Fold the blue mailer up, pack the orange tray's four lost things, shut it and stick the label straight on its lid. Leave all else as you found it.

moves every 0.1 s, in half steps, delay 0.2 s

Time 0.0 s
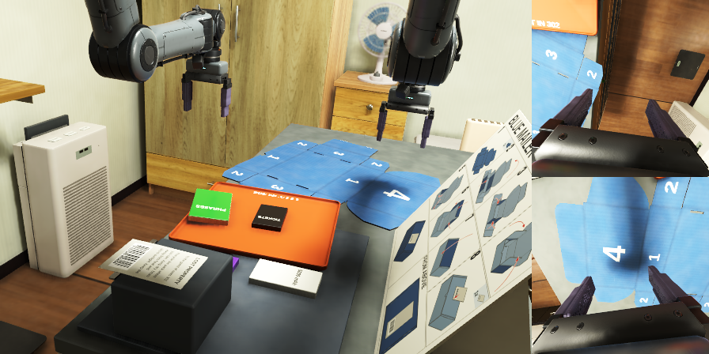C522 R594585525500600500406500533094e566521440 L471580546500600500406500533094e444532460

hold
B500504498
B499515494
B498529489
B498542484
B498552480
B498557477
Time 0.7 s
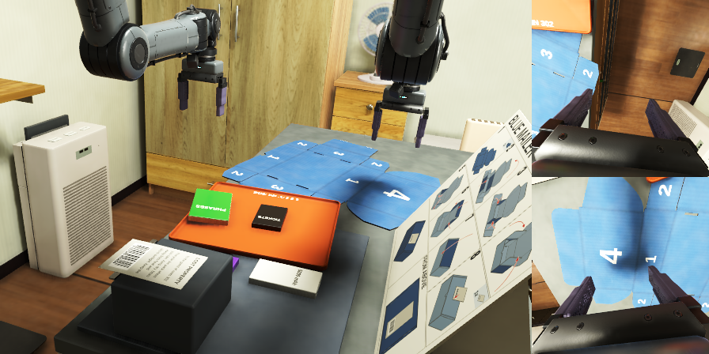C522 R589585525500600500406500535094e561521440 L467580549500600500406500535094e439532463

B498559476
B498556477
B498550480
B497541484
B497529489
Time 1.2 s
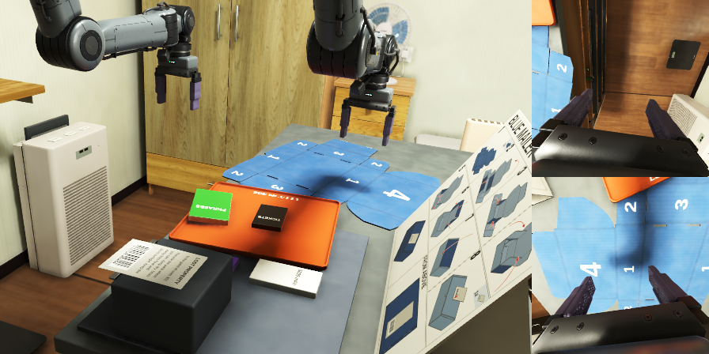C522 R569585526500600500410500543094e535521444 L449580561500600500410500543094e415532476

B498514494
hold
hold
hold
hold
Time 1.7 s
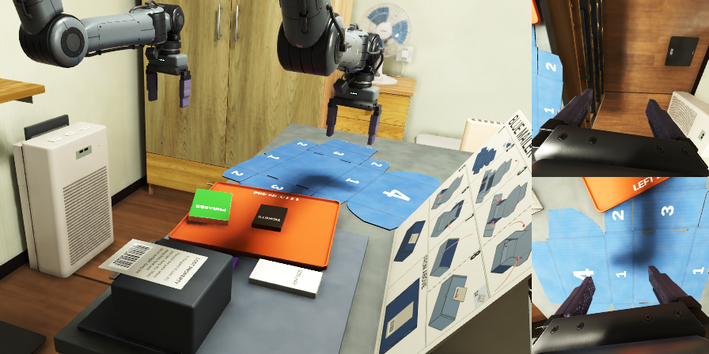C522 R563585526500600500411500546094e523521446 L444580564500600500411500546094e405532483

hold
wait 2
R500498504500498500500
R500492512502494497500
R498482522503490495500
R493474533506486494500
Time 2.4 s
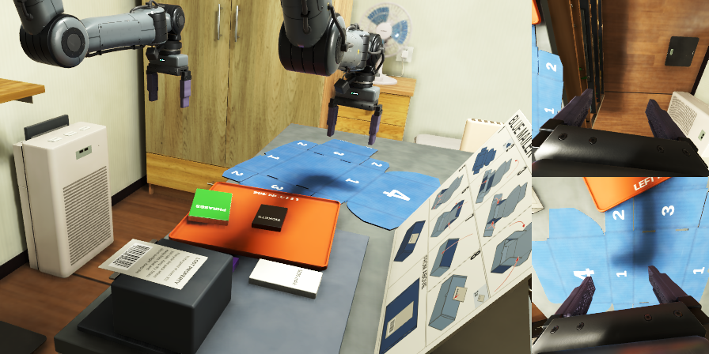C522 R563585527500600500411500545094e523520446 L444580564500600500411500546094e405532482

R490466546508480491500
R488458554510474488500e509488513
R482452559510470485500e512486515
R475444567511466483500e510484518
R466436573512462484500e509480522
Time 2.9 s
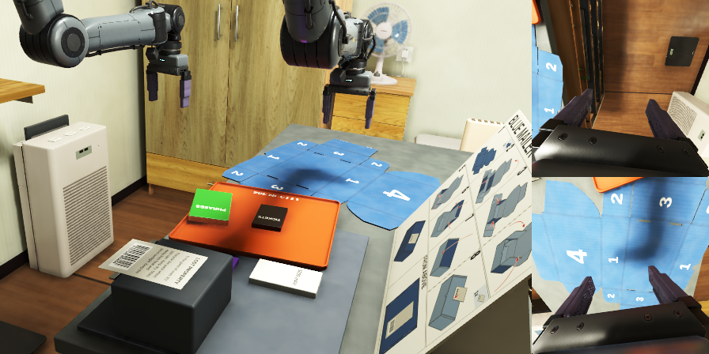C522 R560577537507599507405505530094e524518449 L444580564500600500411500546094e405532482

R459430573513456482500e509476522
R453428572513452480500e510474525
R440426569512450477500e512472526
R432422566513450475500e514468527
R426416562515450476500e517462529
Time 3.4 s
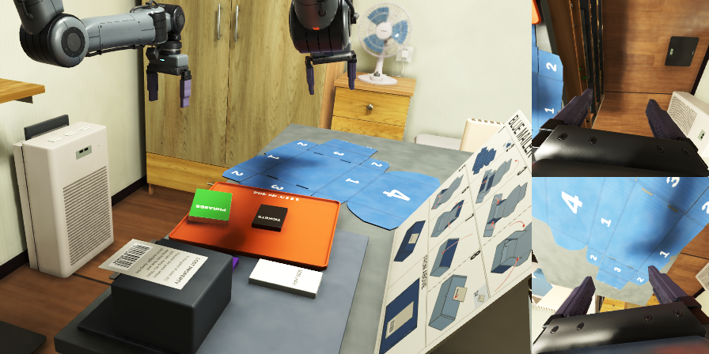C522 R550559556519595523402521493094e527512455 L444580564500600500411500546094e405531482

R426410558519458477500e524456529
R436412549526476485500e533452526
R449424539528496496500e537452521
R463440529528508508500e536456513
R468452520526512514500e537458509
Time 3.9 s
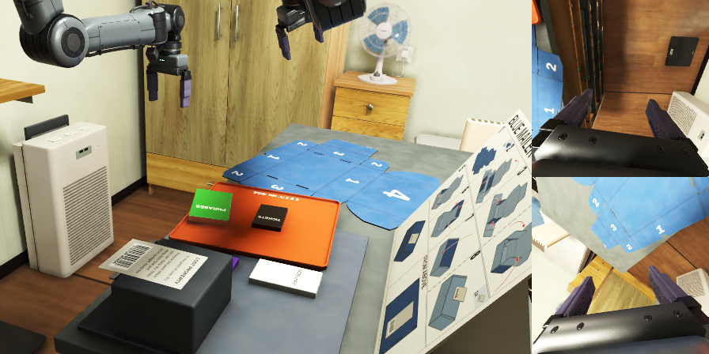C522 R531536572526584548419545464094e533501462 L444580564500600500411500546094e405532482

R472464511523514519500e539458506
R475474503519516522500e537458505
R480486494515516521500e537456502
R485496486509516522500e536456499
R492506479506518525500e534456498
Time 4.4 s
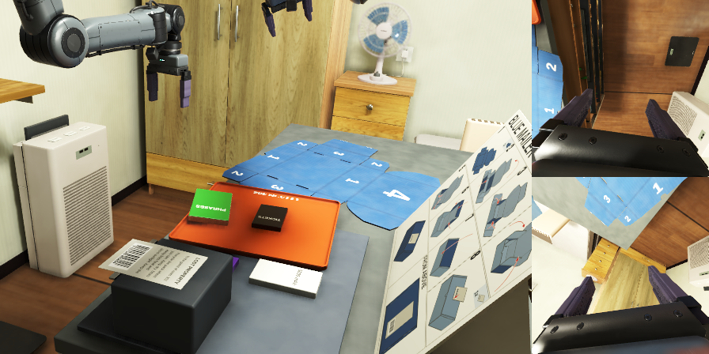C522 R522524577522574563410541484094e543489465 L444580564500600500411500546094e405532482

R499516471501520524500e534458495
R508522465498520522500e532458494
R516526460495522523500e530458493
R523530456493526522500e529460492
R528530452490528520500e527462491
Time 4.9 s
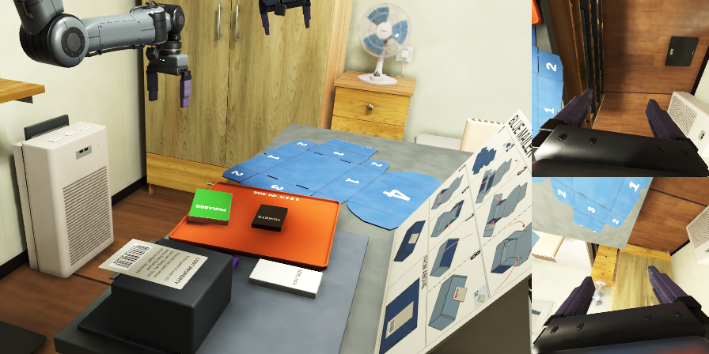C522 R521527570518575563402522502094e553477464 L444580564500600500411500546094e405531482

R532532449489528517500e522466491
R535530449490528515500e525466487
R537530448489528514500e522468488
R538526451490528512500e519472488
R536522454491528511500e515474491
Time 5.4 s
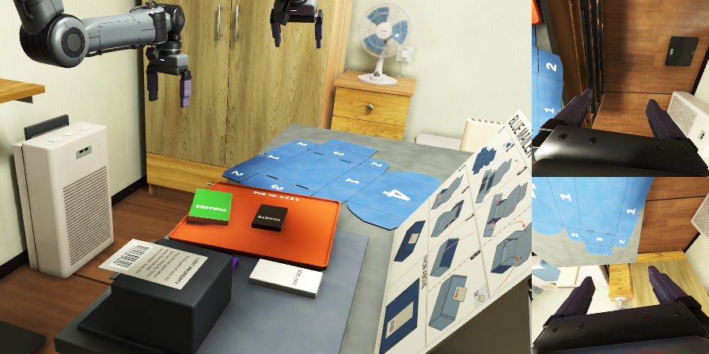C522 R529535557519583553404505526094e560467461 L444580564500600500411500546094e405532482

R535520456490526508500e513480491
R530516460491522506500e509480494
R527514465492518505500e509482494
R523510472495516504500e510486492
R516508479496512502500e505492496
